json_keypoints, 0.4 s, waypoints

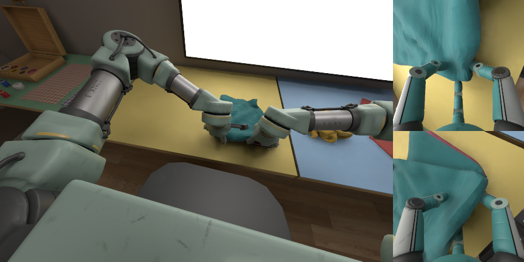R 469 -177 50, 41 -16 -90, -91 -4 -41, 48, tips 0 -31 147, 28 16 147, -28 16 147. L 457 2 57, 41 -10 -91, -79 -53 -30, 46, tips 0 31 147, 27 -16 147, -27 -16 147. Base. Camera 97 17 543, 56 14 -81, 24 -97 0
{"right": {"points": [420.5, -157.1, 157.5, 500.1, -175.3, 63.3, 438.2, -177.9, 35.8], "thumb": [0.0, -31.1, 146.6], "index": [27.8, 16.2, 147.0], "middle": [-28.2, 16.2, 146.7]}, "left": {"points": [408.6, 14.0, 166.2, 431.2, -15.4, 47.4, 483.5, 19.6, 67.0], "thumb": [0.0, 31.0, 147.1], "index": [26.7, -15.5, 146.6], "middle": [-26.7, -15.9, 146.8]}, "base": [0.0, 0.0, 0.000]}

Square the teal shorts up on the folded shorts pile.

{"right": {"points": [421.7, -157.4, 159.8, 498.7, -175.0, 63.8, 439.3, -177.7, 38.5], "thumb": [0.0, -30.1, 147.1], "index": [26.1, 15.0, 147.2], "middle": [-26.0, 14.6, 146.9]}, "left": {"points": [409.5, 14.2, 168.2, 431.2, -15.3, 49.3, 483.0, 20.0, 68.0], "thumb": [0.0, 29.9, 146.5], "index": [25.8, -15.3, 146.4], "middle": [-25.9, -15.2, 146.5]}, "base": [-0.1, 0.0, 0.000]}
